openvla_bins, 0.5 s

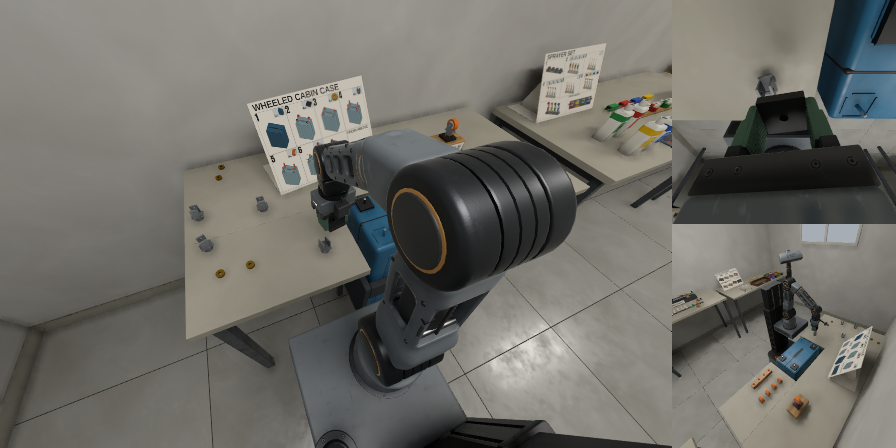R -8 -14 633, -2 61 79, 85 -41 34, 49. Base. Head -22 52. Camera 612, 0 -62 -79

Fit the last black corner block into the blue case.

218 119 136 128 146 151 107 128 128 128 128 128
